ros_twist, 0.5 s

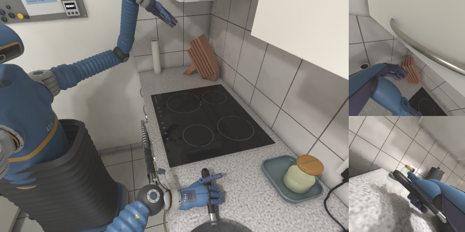R 755 -388 0, 57 16 -81, 82 -21 53, 0, tips 63 115 88, 22 46 85, 5 46 88, -11 43 84. L 752 360 432, 68 -42 -60, -31 -91 29, 116, tips 15 27 139, 23 -111 142, 6 -111 142, -11 -111 137. Camera 601 -664 634, 10 76 -64, 99 -16 -3

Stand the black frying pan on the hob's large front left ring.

right_twist: {linear: {x: 0.011, y: -0.017, z: 0.089}, angular: {x: -0.30, y: -0.18, z: -0.05}}
right_gripper: {position: 0.000}
right_thumb: {thumb_x: 0.007, thumb_y: -0.004, thumb_z: 0.002}
right_index: {index_x: 0.000, index_y: -0.004, index_z: -0.004}
right_middle: {middle_x: 0.000, middle_y: -0.003, middle_z: -0.006}
right_ring: {ring_x: 0.000, ring_y: -0.002, ring_z: -0.008}
left_twist: {linear: {x: 0.000, y: -0.001, z: 0.000}, angular: {x: 0.00, y: 0.00, z: 0.00}}
left_gripper: {position: 0.116}
left_thumb: {thumb_x: 0.000, thumb_y: 0.000, thumb_z: 0.000}
left_index: {index_x: 0.000, index_y: 0.000, index_z: 0.000}
left_middle: {middle_x: 0.000, middle_y: 0.000, middle_z: 0.000}
left_ring: {ring_x: 0.000, ring_y: 0.000, ring_z: 0.000}
